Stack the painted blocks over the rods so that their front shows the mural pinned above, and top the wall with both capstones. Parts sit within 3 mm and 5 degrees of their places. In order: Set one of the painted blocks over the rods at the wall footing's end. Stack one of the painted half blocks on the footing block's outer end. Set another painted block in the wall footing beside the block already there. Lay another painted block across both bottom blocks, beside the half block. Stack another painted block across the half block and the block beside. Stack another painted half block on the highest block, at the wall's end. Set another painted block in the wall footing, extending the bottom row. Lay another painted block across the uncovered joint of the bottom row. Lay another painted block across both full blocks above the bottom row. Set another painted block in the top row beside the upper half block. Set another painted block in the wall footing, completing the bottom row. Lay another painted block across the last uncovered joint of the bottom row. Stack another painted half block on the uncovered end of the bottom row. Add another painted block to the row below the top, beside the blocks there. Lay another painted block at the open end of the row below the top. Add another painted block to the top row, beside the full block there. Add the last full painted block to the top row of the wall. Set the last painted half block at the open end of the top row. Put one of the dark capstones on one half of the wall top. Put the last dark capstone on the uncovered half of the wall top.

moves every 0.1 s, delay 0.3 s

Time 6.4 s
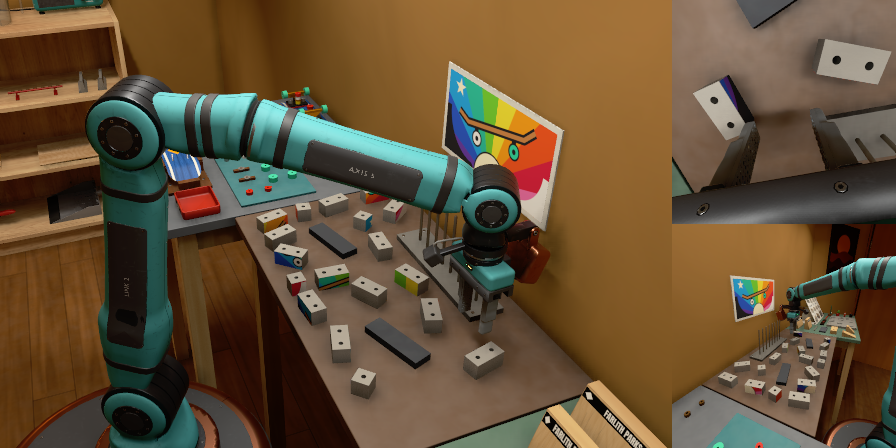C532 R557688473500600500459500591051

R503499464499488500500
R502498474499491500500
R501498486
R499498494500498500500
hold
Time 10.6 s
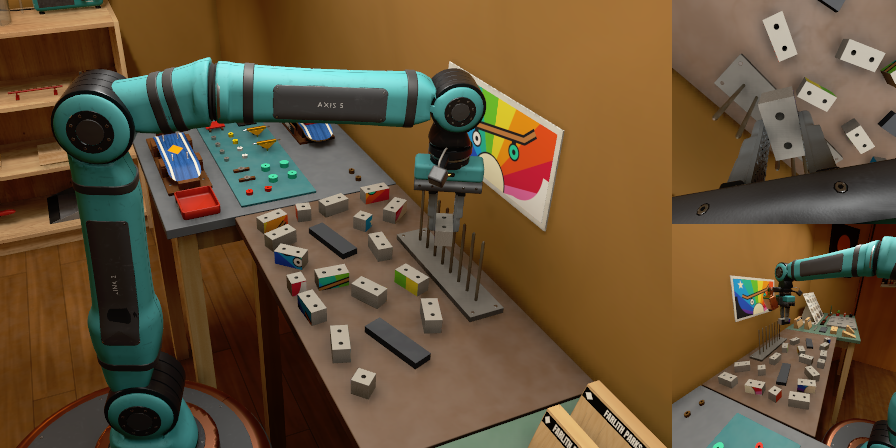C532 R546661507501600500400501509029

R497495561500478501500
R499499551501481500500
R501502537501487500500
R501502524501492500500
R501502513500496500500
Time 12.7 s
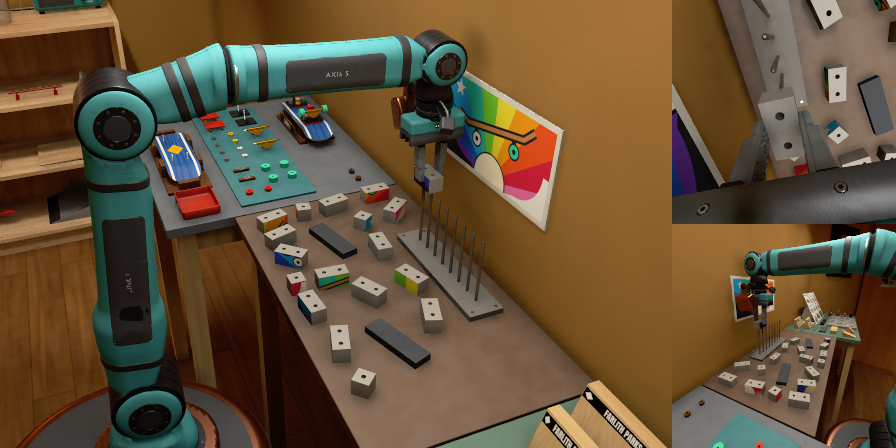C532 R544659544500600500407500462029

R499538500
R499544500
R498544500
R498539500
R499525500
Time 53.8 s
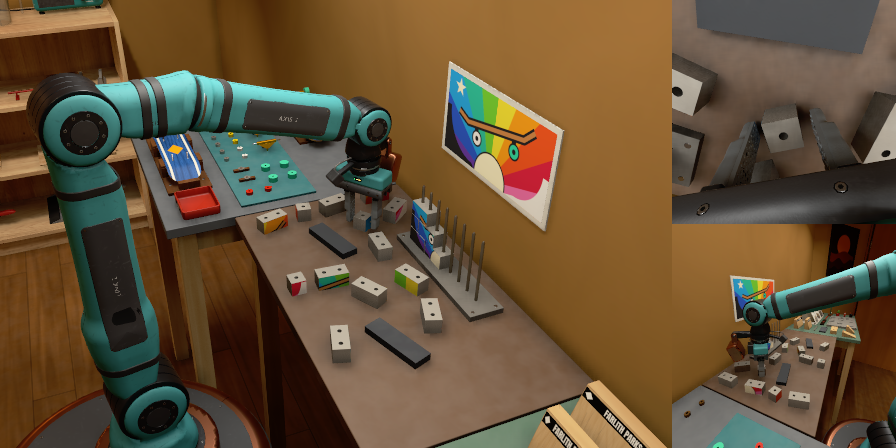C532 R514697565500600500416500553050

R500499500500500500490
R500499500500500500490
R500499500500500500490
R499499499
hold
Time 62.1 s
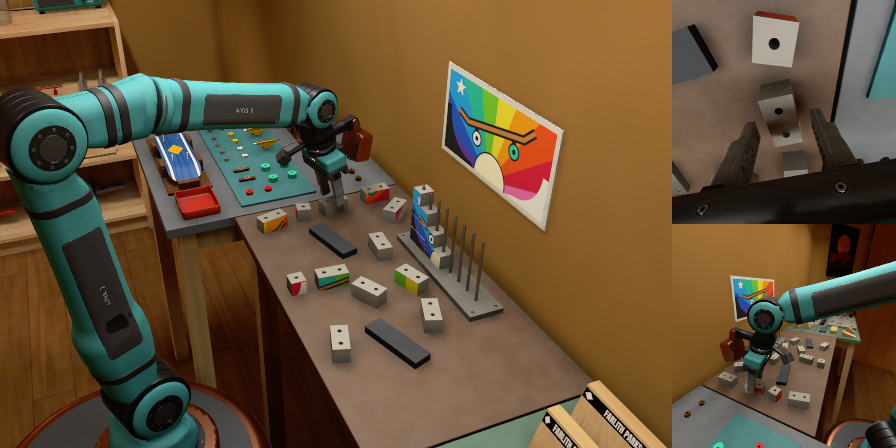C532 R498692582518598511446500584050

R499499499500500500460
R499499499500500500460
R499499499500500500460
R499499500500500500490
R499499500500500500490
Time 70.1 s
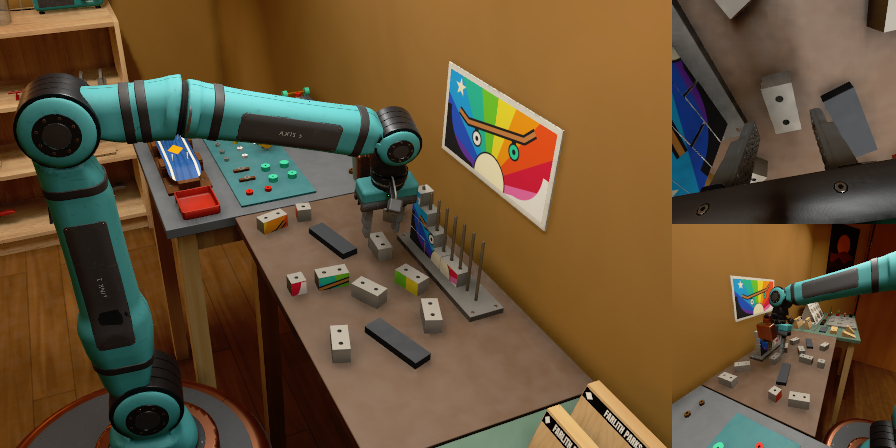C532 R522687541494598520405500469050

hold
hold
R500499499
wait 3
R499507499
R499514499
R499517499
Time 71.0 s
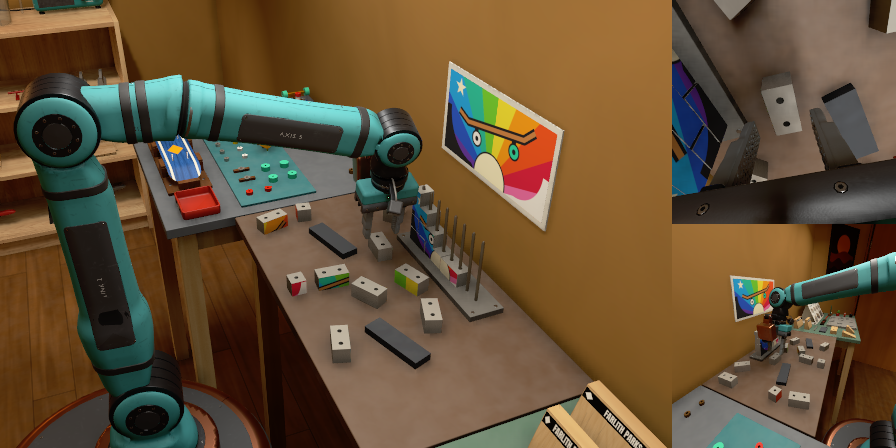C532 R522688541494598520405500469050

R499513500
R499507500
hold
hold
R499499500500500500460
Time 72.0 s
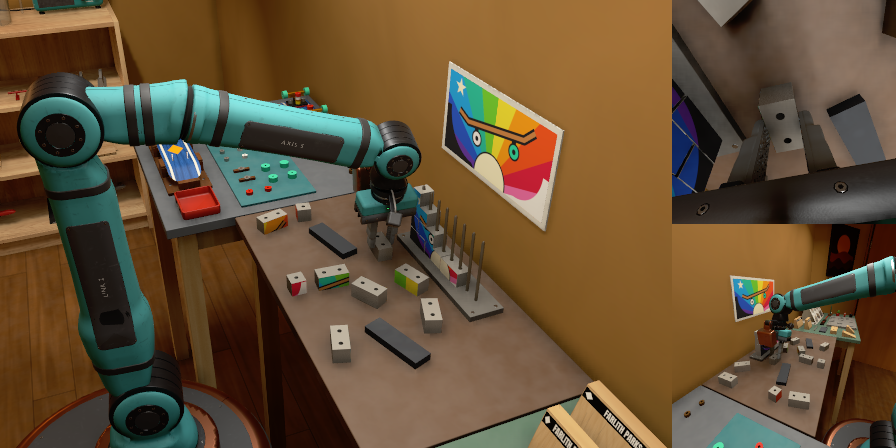C532 R522694540494598520405500469029

R499494499500503500500
R500488498500507500500
R502482496500518500500
R503480493500528500500
R504477491500537500500
R504475489500540499500
R505474489500542499500
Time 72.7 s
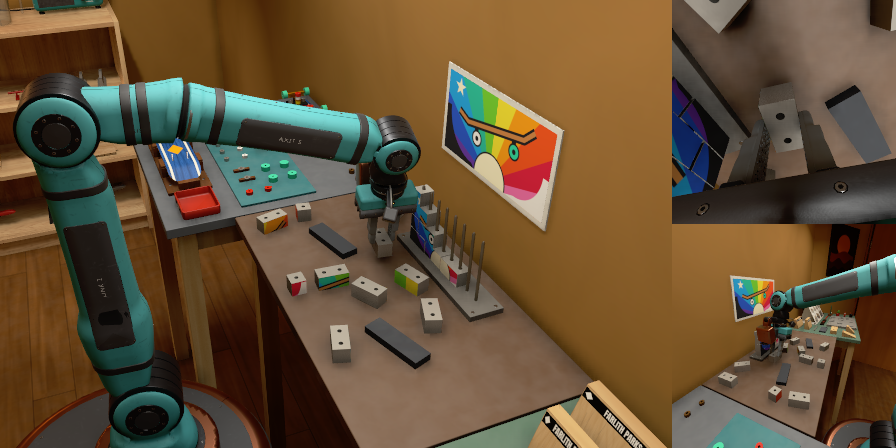C532 R522690540496598520402500482029

R505474488500542499500
R506474488500543500500
R506474487500543500500
R507474488500543500500
R507474488500542499500
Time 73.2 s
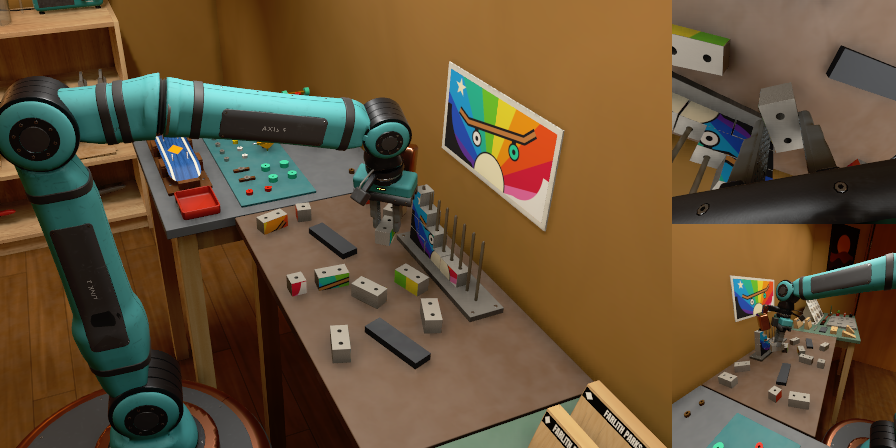C532 R525680535509598519409500542029

R508475488500542499500
R509475488500543500500
R511477489500543500500
R512478490499543500500
R513479490499543500500
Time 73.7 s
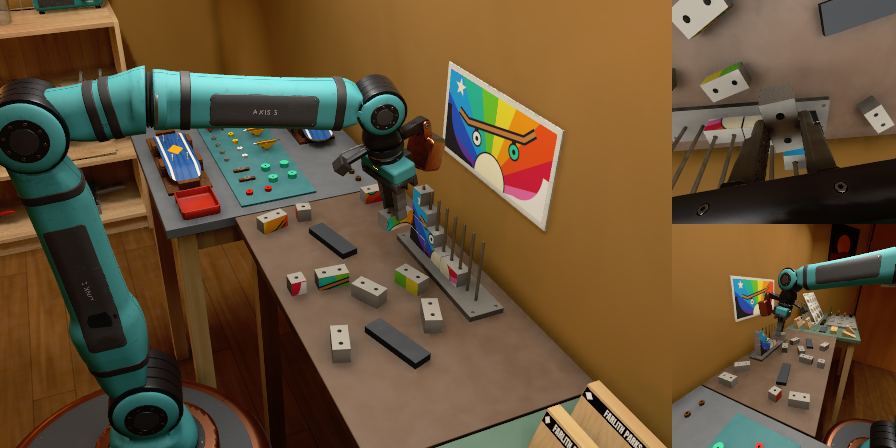C532 R528669530518598510453500588029

R514480491500543500500
R517482491500542499500
R518484492500542500500
R520485493499543500500
R522488494499543500500
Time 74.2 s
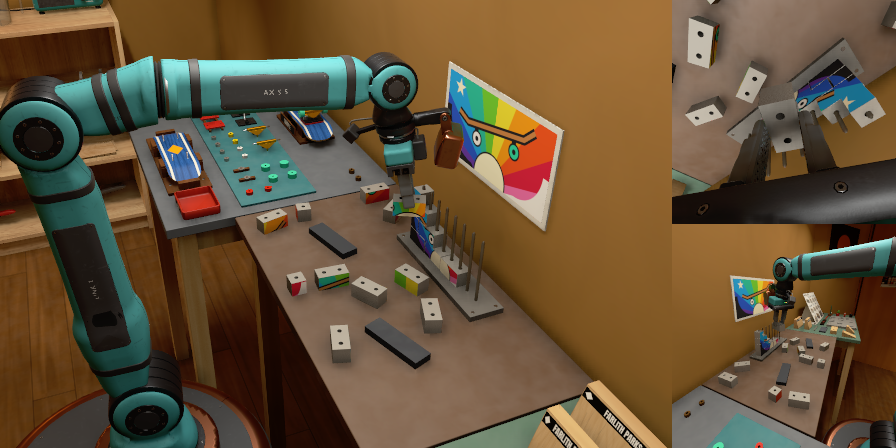C532 R534660525520598497517500599029

R525491495499542500500
R526494497500540500500
R525497498500535500500
R522499500500529499500
R516500500500520499500
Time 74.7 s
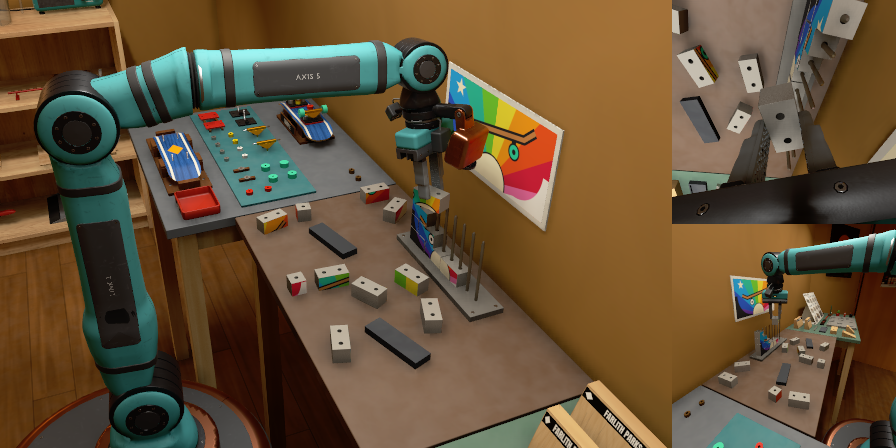C532 R544655523514598485573500569029

R511501501500513500500
hold
R502500501
hold
hold
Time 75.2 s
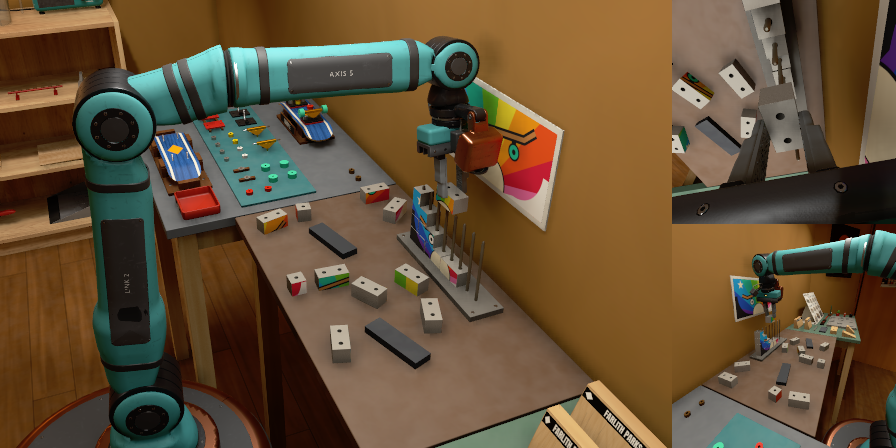C532 R553655522508598481592500539029

R499504499
R499510499
R499513499
R498513499
R498518500
R499527500
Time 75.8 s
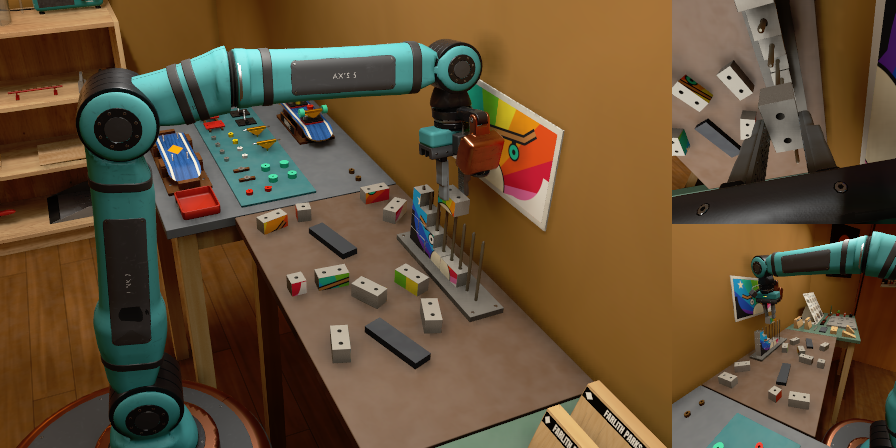C532 R553657522508598481592500538029

R499538500
R499543500
R499543499
R499537500
R498525500
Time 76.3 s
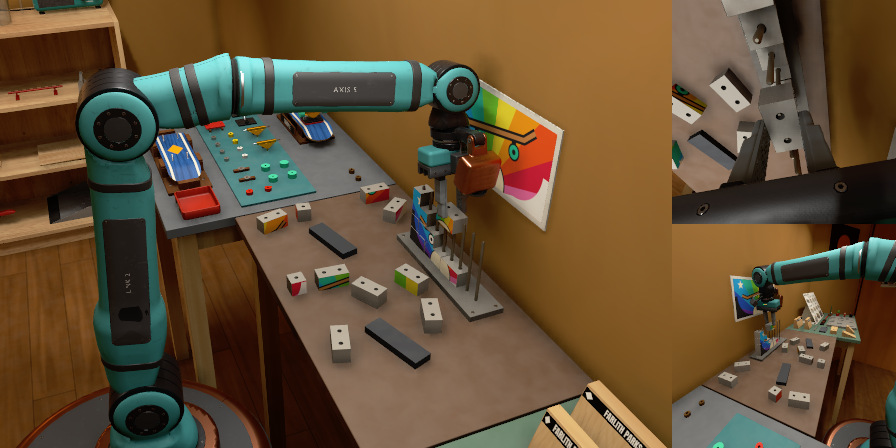C532 R553668522508598481592500538029

R498513500
hold
R499499501500501499521
hold
R499499500500500500500
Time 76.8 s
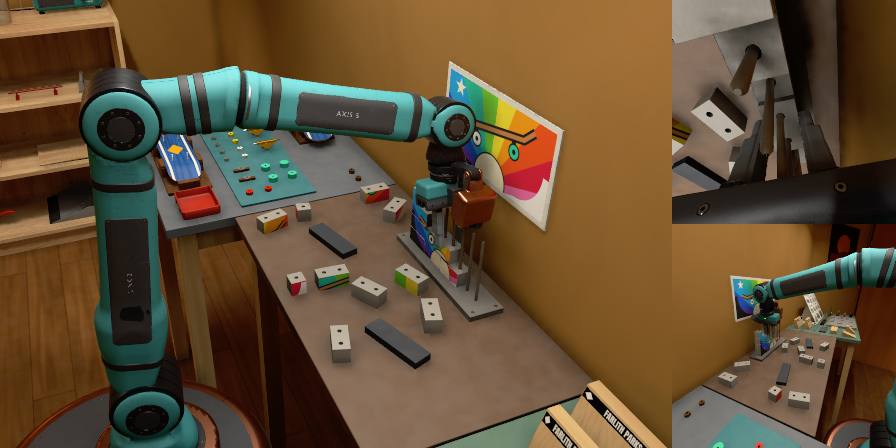C532 R553683522508598481592500538029

R499499500
hold
hold
hold
R499491500
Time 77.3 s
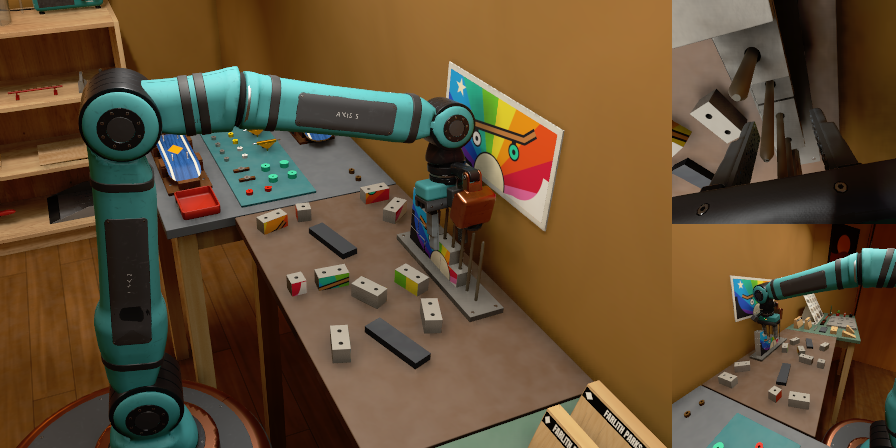C532 R553683522508598481593500538050

R499480500
R499461500
R497447500500498500500
R490445499501487501500
R481454497503474502500
R470472495504464503500
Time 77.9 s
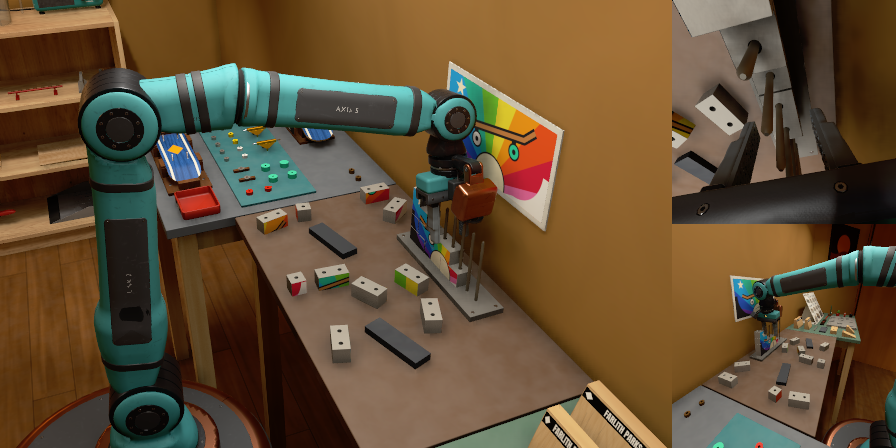C532 R553677522508598481593500538050

R461488494505460503500
R455504494504460504500
R451515493504461504500
R450524493503463504500
R448529493502464505500
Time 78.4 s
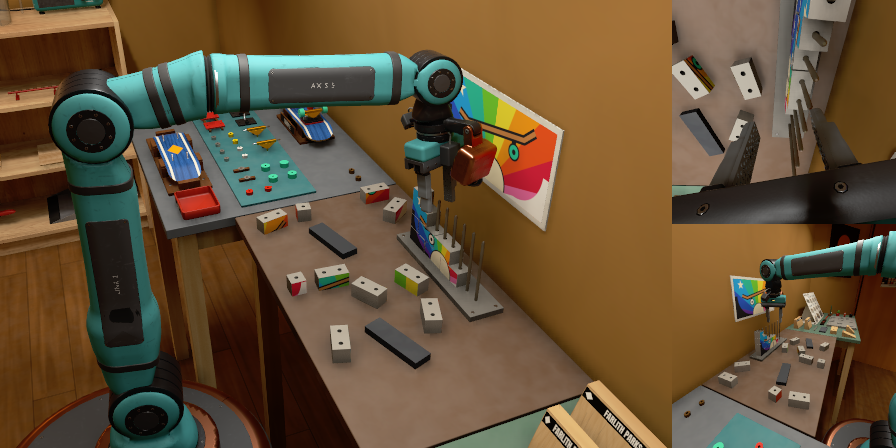C532 R544660521510599489572500569050

R447533493501465505500
R447535492501466505500
R447535492501467505500
R449534492500469504500
R455530493500474504500
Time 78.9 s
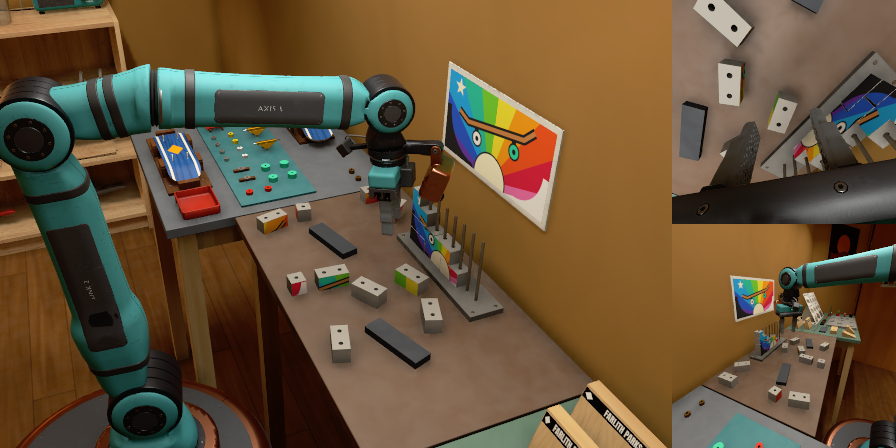C532 R523671518507600498524500597050

R462524495500478503500
R473516496500485503500
R482510498500490502500
R490504498500495501500
R495501499
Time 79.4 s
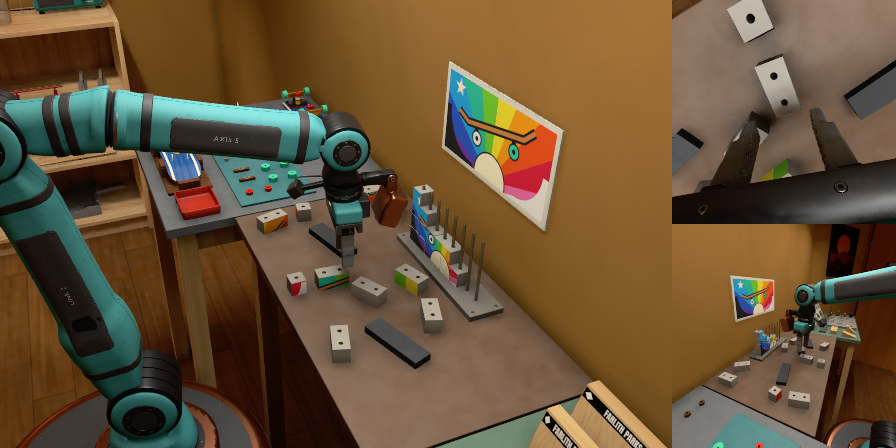C532 R502685515502600500480500598050

hold
hold
R499507500
R499516500
R499520499
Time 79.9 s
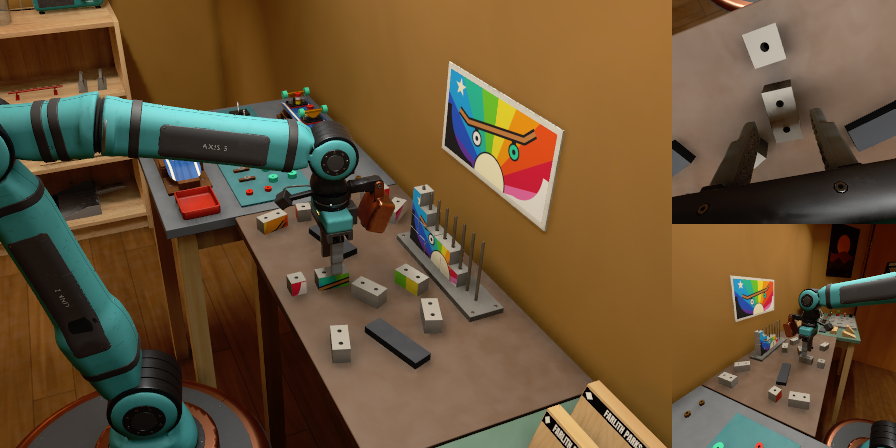C532 R498688515500600500471500596050

R499518499
R499512499
R499507500
hold
hold
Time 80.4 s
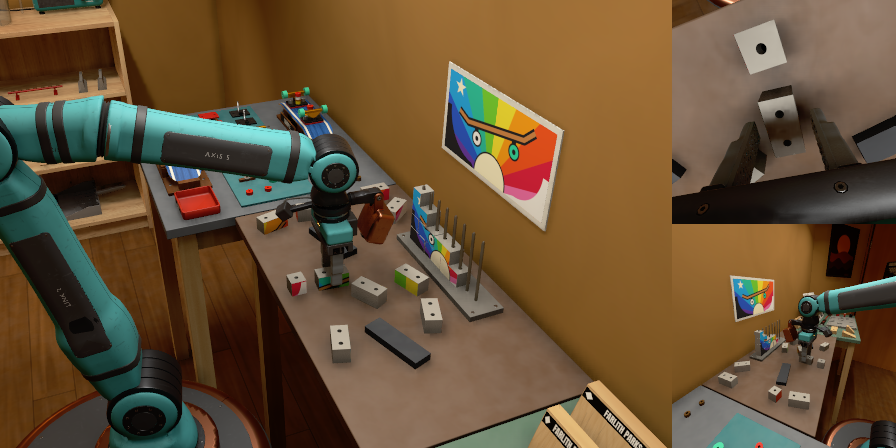C532 R497695515500600500471500596050

hold
R499499499500500500460
R499499499500500500460
R499499500500500500460
R500499500500500500471
hold
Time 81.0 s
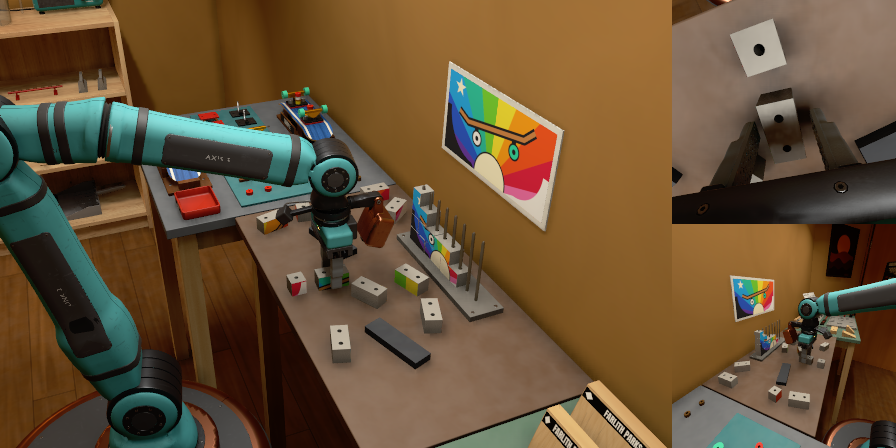C532 R497696515500600500471500596049

hold
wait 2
R500493500500502500500
R503485501500506500500
R512475503500515499500
R522467505500524500500
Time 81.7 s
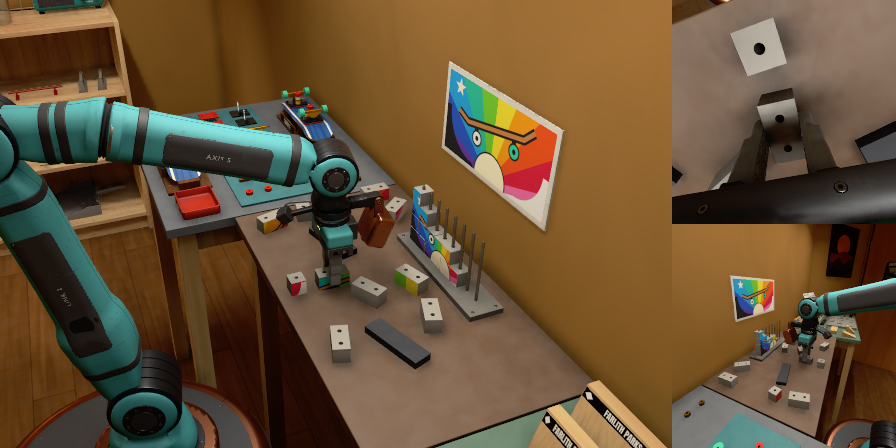C532 R498696515500600500471500596029

R531462507500531500500
R536459509500534500500
R539458511500535500500
R541458512500535500500
R543460512500535500500
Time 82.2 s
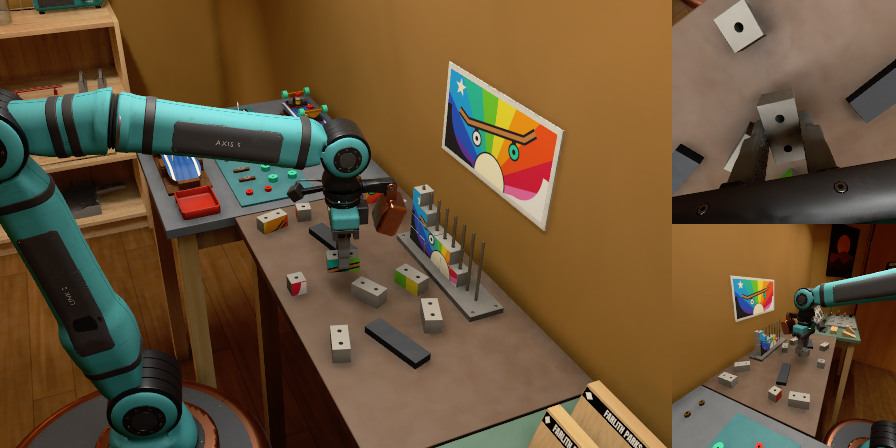C532 R504686516500600500495500600029

R544462512500536500500
R545465513500536500500
R546468514500536500500
R547474515500535500500
R546479514500533500500
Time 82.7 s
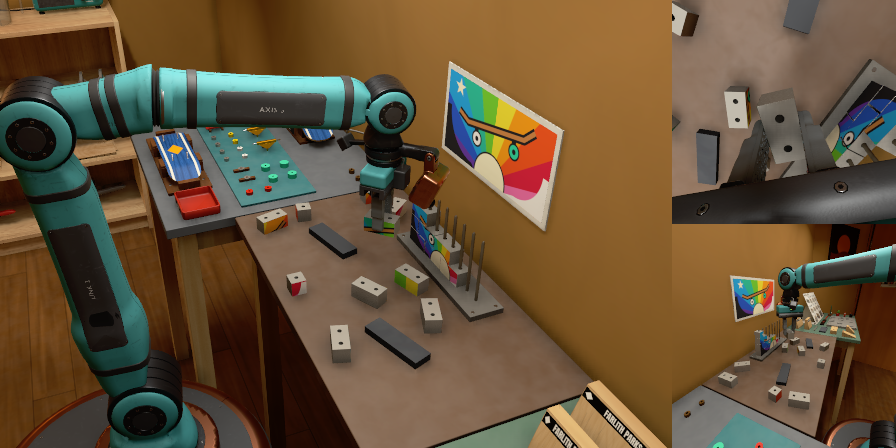C532 R523668521500600500547500588029

R541487513500529499500
R533493511500524499500
R523498508500517499500
R514501505500511500500
R507501502500506500500
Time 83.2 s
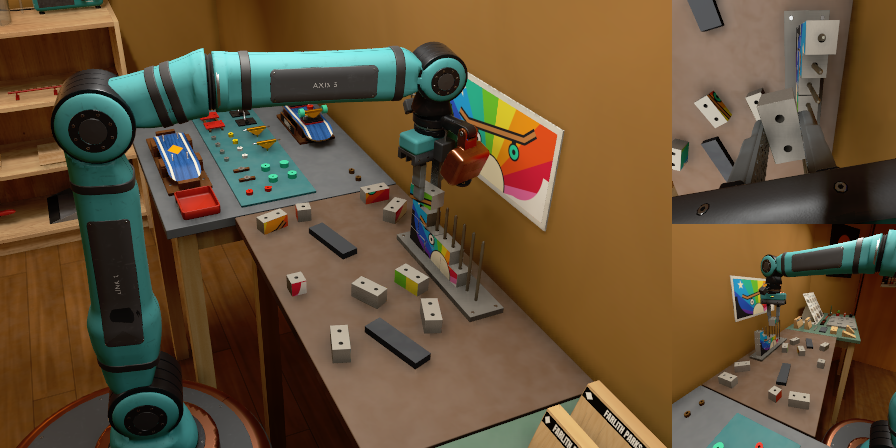C532 R543658527500600500585500553029

hold
hold
hold
hold
hold
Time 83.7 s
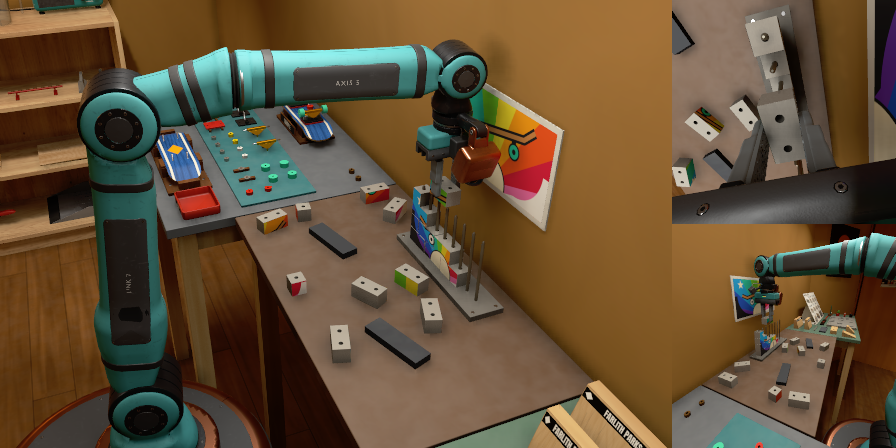C532 R550658530500600500593500538029

R498504500
R498510500
R498513500
R499513500
R499520500
R499530500
R499537500
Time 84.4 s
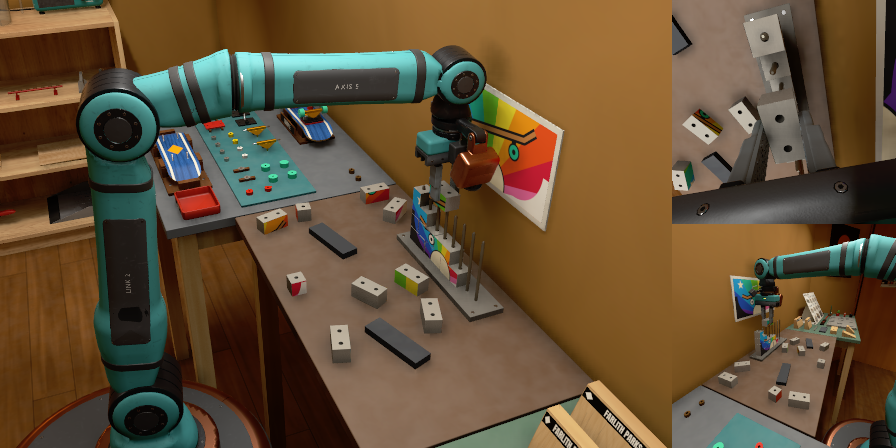C532 R550661529500600500593500538029

R499537500
R499527500
R499514501
R498504500
R498500500500500500521
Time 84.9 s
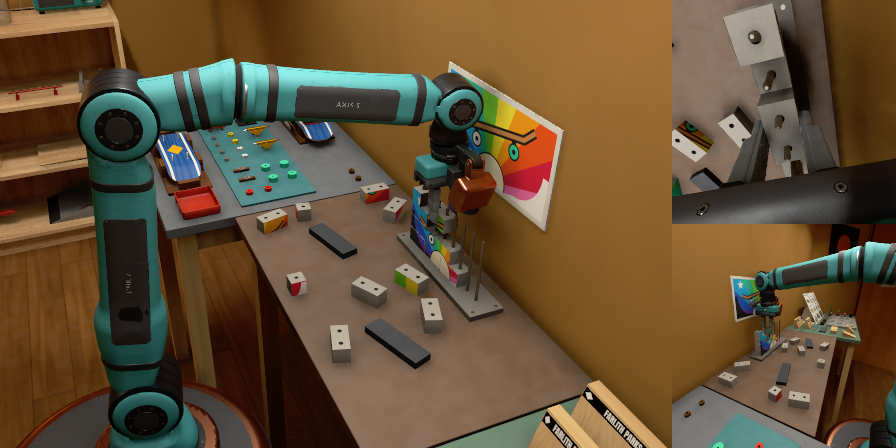C532 R550674530500600500593500538029

hold
R499499500499500500500
hold
hold
hold
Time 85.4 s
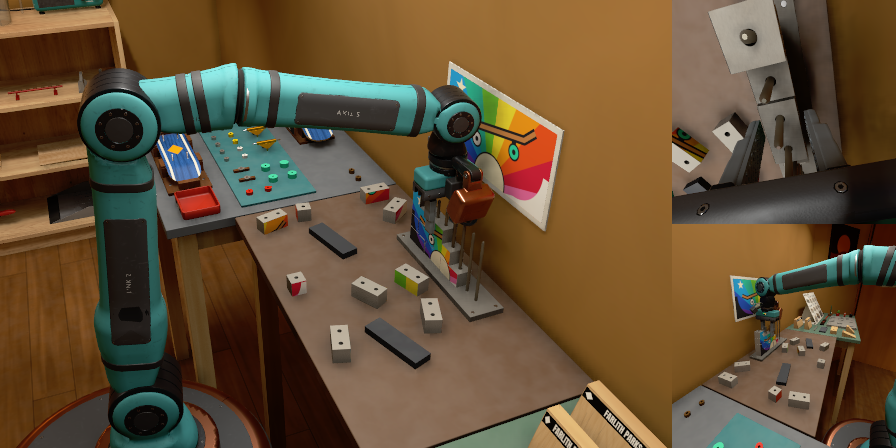C532 R550678530500600500593500538050

R499491500
R499481500
R500463496
R499450489
R493449473500502500500
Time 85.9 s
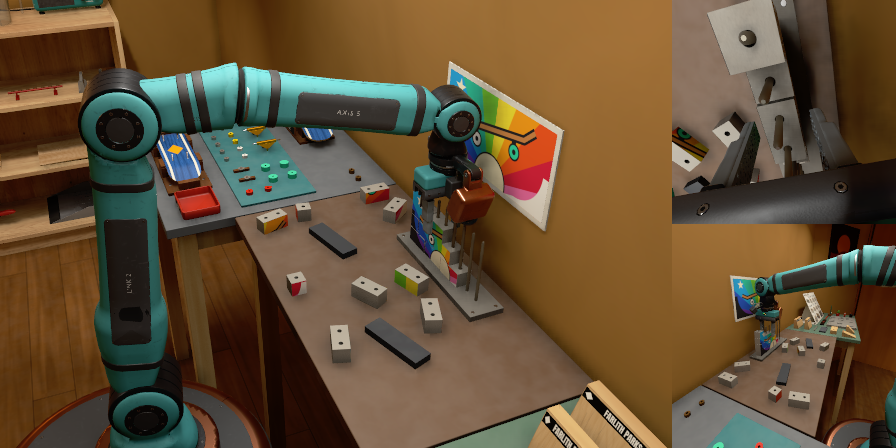C532 R550678530500600499593500538050

R484460457500505500500
R472480445500507500500
R463498442500508500500
R457513443500508500500
R455522446500508500500
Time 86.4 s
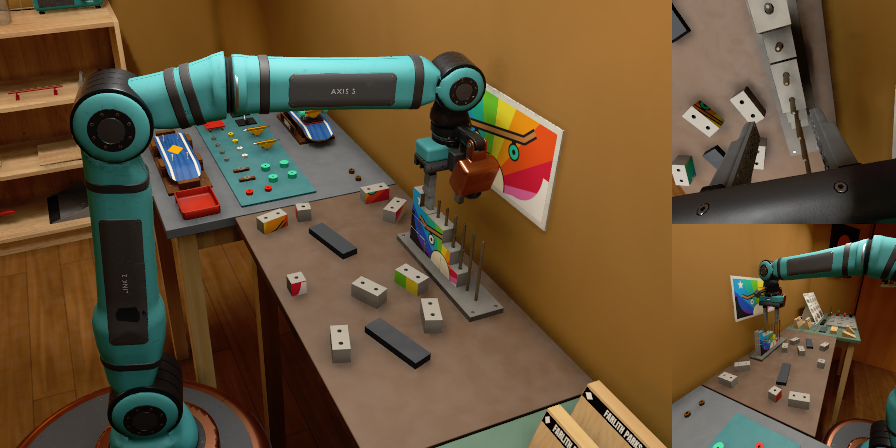C532 R548660522500600499593500535050

R454529449500508500500
R453532451499508500500
R452535453499507500500
R452536454499507500500
R453536456499507500500
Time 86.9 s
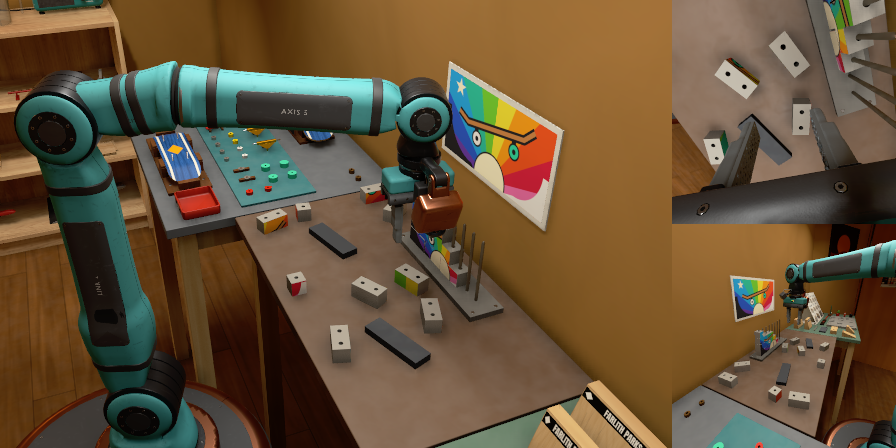C532 R531665497500600501597500524050

R455534458499507500500
R461530464499506500500
R467525470499505500500
R476518478499504501500
R484511485
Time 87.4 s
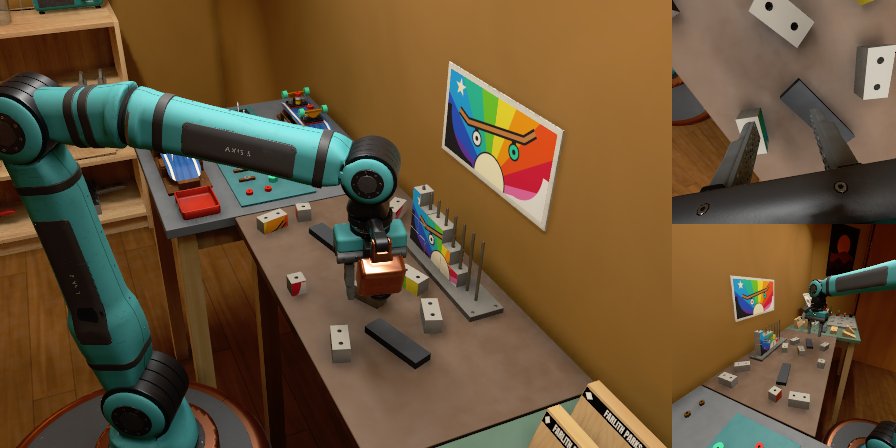C532 R511680478500600500599500513050

R492505492
R496502497500501500500
R498500499
hold
hold
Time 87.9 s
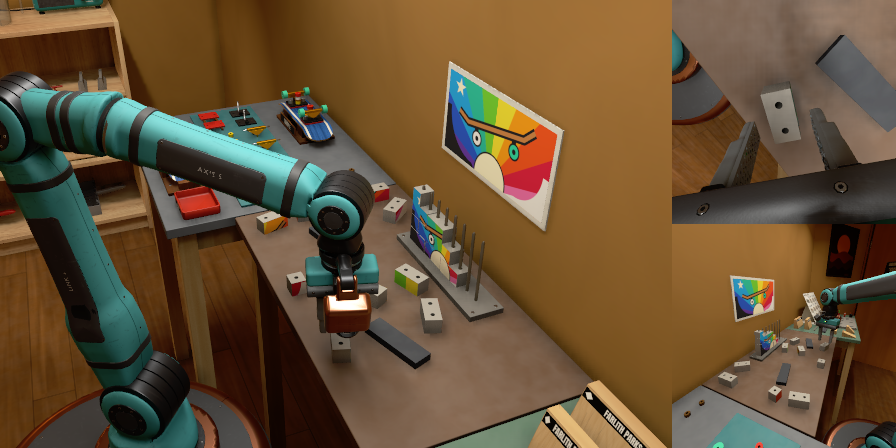C532 R502688468500600500600500508050

R499509500
R499518500
R499523500
R499519500
R499513500
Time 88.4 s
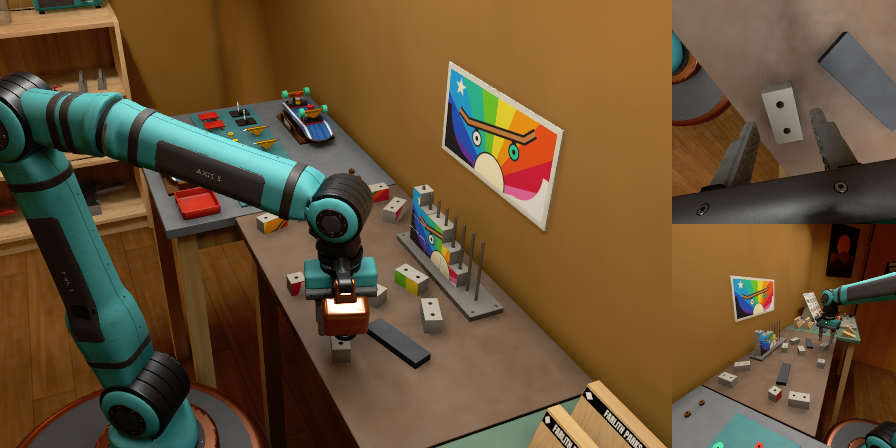C532 R501690468500600500600500507050

R499508500
hold
hold
hold
R499499500500500500460
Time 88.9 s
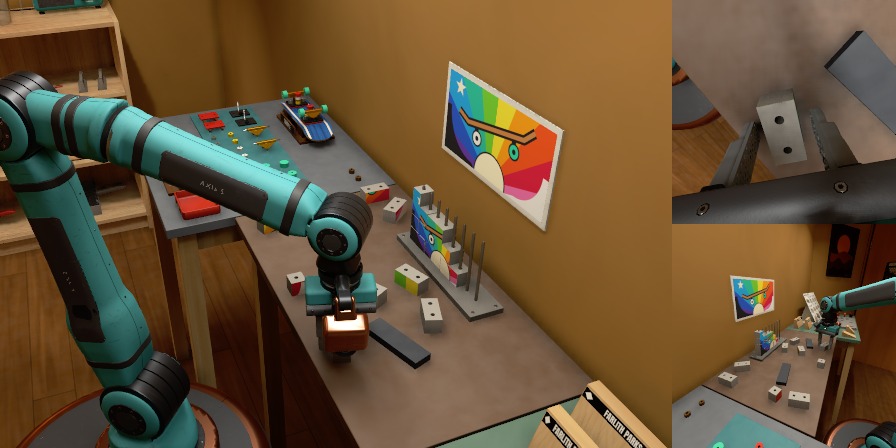C532 R501697468500600500600500507050

R499499500500500500460
R499499500500500500462
hold
hold
hold
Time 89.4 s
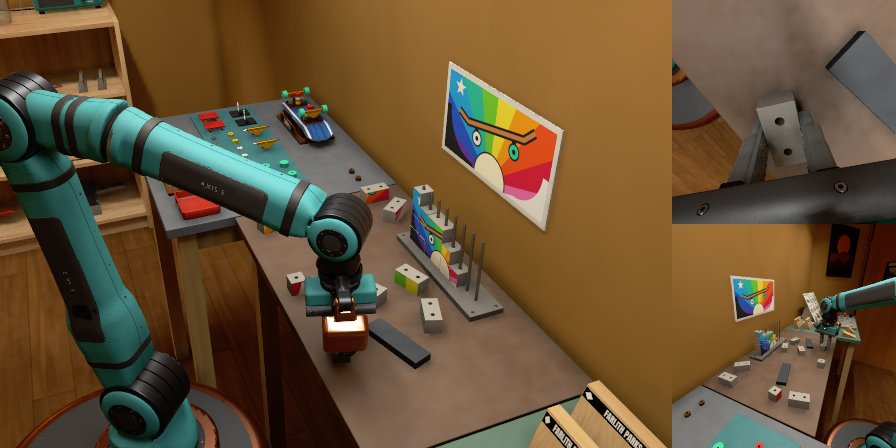C532 R501697468500600500600500507029

R500494501500497500500
R502490504500492500500
R506485510500481500500
R511484517500470500500
R515482522500461499500
R516481526501458500500
R517479527501457500500
R518478528501456500500
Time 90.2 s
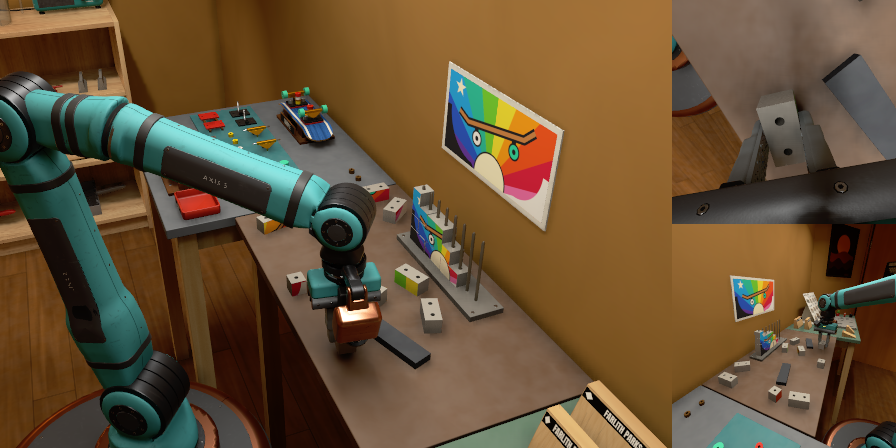C532 R503693471500600500597501526029

R519477529501456499500
R518477530501456499500
R519476531500457500500
R519477531500457500500
R520477532500457500500
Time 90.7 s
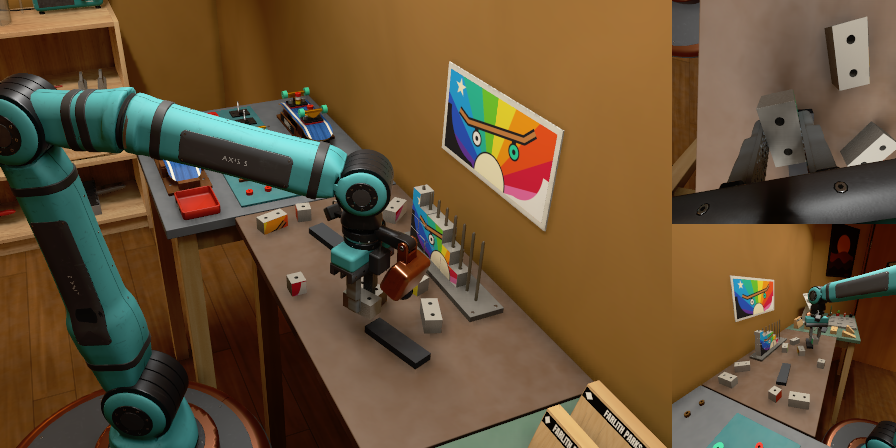C532 R511685483500600500560500580029

R520477532501456500500
R520477532501456500500
R520477532501456500500
R520478532501457500500
R520479532501457500500
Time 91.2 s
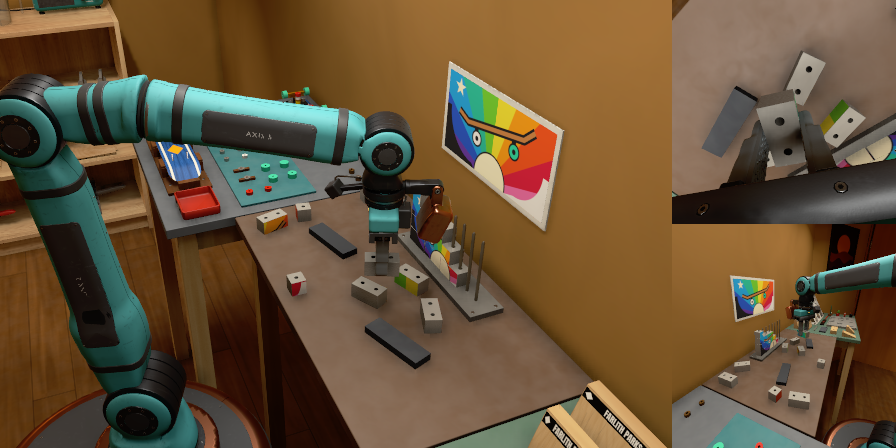C532 R520675497500600499498501600029

R520480532501457500500
R520481532500456500500
R520483532500456500500
R521484533500456500500
R521486532501457500500
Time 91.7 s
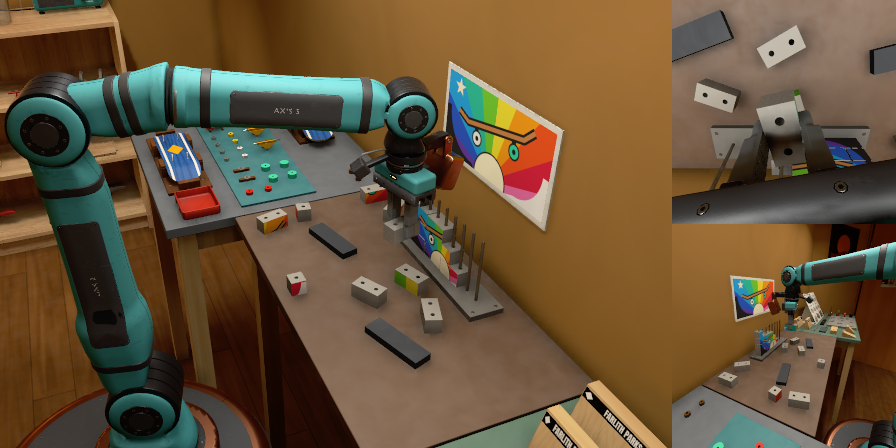C532 R530666511500600500437500577029

R520487532501457500500
R520490531501457500500
R519493529500458500500
R516496525500463500500
R513499521500469500500
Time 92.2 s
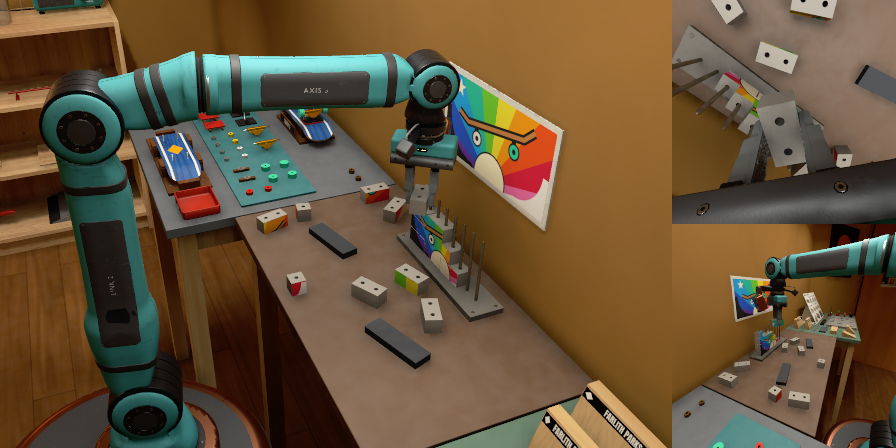C532 R539660525500600500402500522029

R508500515500477500500
R505501509500485500500
R502501504
hold
hold
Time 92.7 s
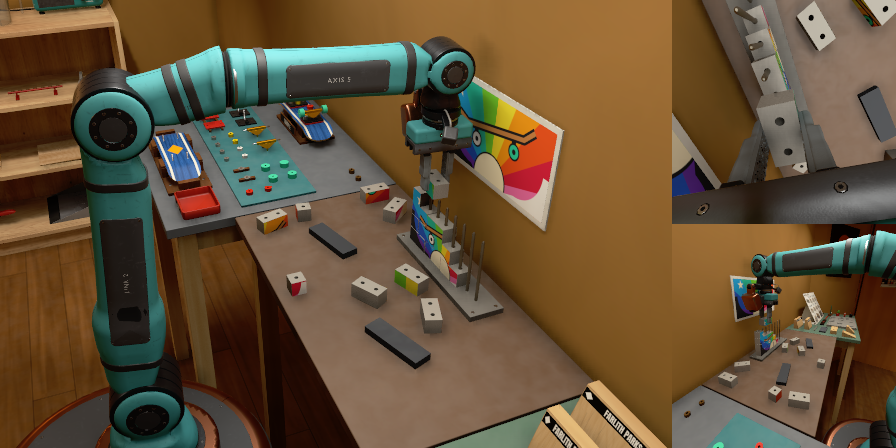C532 R546658536500600500405500469029

R499498500
hold
R499499500
R499504500
R499510500501499500500
R499512500
R499512499
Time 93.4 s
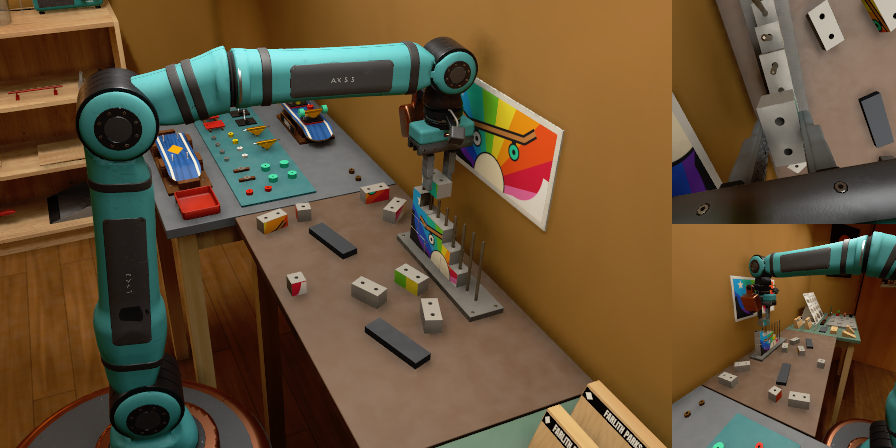C532 R547659537500600500407500463029

R499513499
R499516499
R499517500
R499517500
R499512501
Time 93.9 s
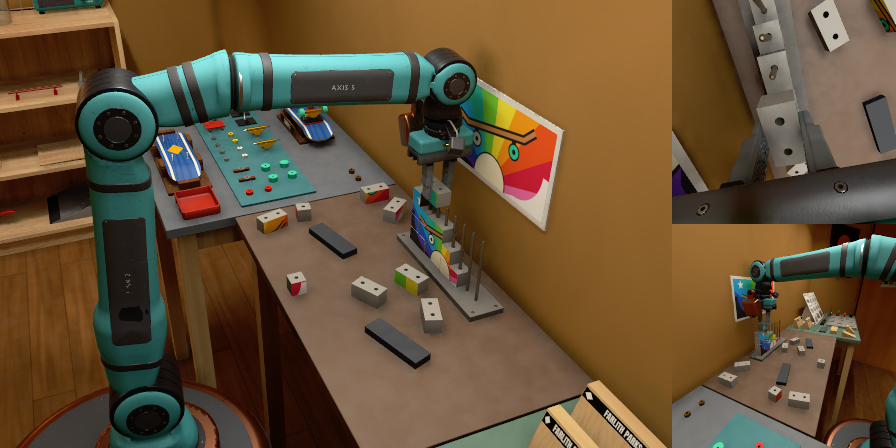C532 R547664537499600501407500462029

R499507501
hold
R499501500500500500521
hold
R499499500
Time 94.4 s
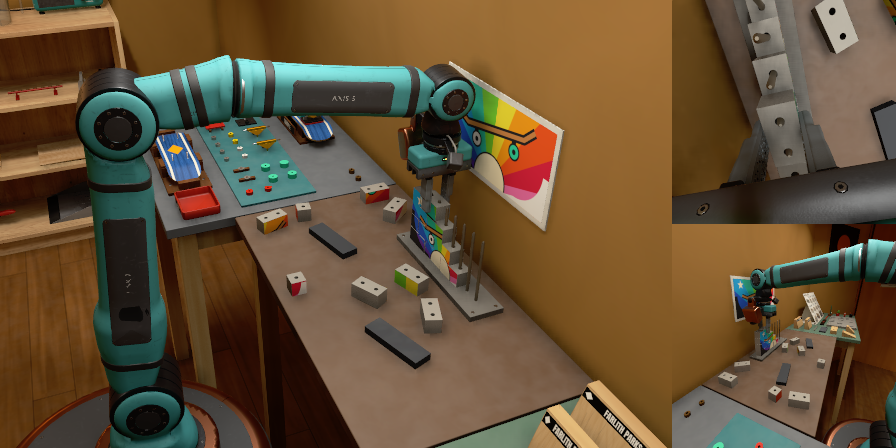C532 R547671537500600501407500462029

hold
hold
hold
R498491500
R498482501500501500500
R495468507504507501500
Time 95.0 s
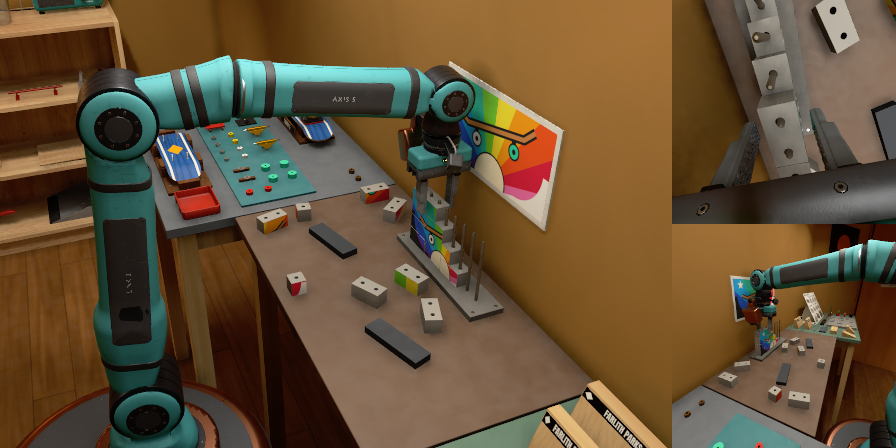C532 R547672537499600501407500462050

R492461515508515502500
R485466528513523503500
R480480539516528503500
R476499548517530502500
R474513551518530501500
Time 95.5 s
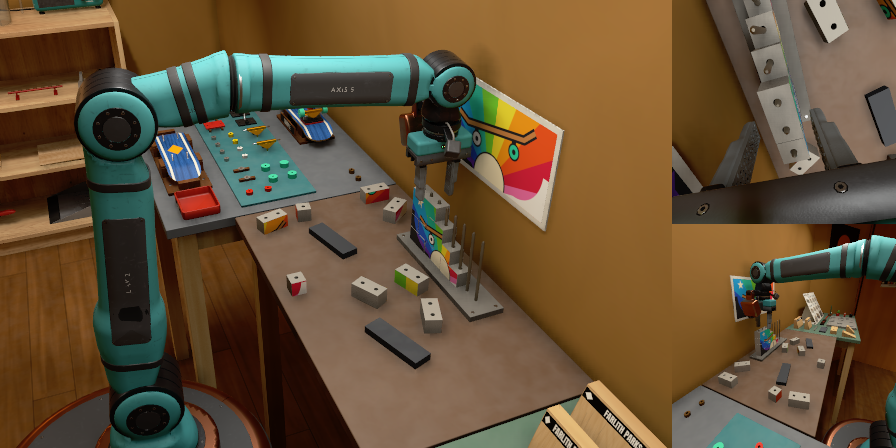C532 R546663539499600505405500469050

R475526550517528499500
R478535548517527498500
R482543543515525496500
R486547538514523495500
R490545530511519495500
